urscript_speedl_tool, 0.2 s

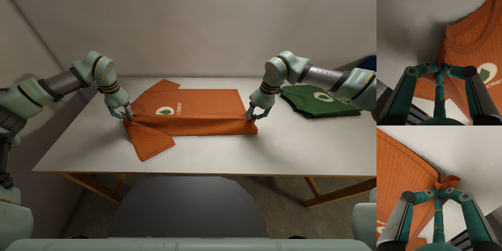R 299 421 432, 0 100 7, -1 7 -100, 3, tips 0 -11 144, 7 3 143, -9 3 143. L -290 422 437, 0 100 7, 1 -7 100, 3, tips 0 11 144, 8 -4 143, -9 -3 143. Base. Head 0 48. Camera 1303, 0 75 67, 100 0 0

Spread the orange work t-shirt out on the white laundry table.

speedl(in_tool([-0.002, -0.025, -0.037, 0.08, 0.00, 0.00]), a=5) # right
rq_move(239) # right
set_thumb([0.000, 0.000, 0.000]) # right
set_index([0.000, 0.000, 0.000]) # right
set_middle([0.000, 0.000, 0.000]) # right
speedl(in_tool([-0.001, 0.026, -0.042, -0.09, 0.00, 0.00]), a=5) # left
rq_move(240) # left
set_thumb([0.000, 0.000, 0.000]) # left
set_index([0.000, 0.000, 0.000]) # left
set_middle([0.000, 0.000, 0.000]) # left
set_base([0.000, 0.000, 0.00])
set_head([0.00, 0.00])
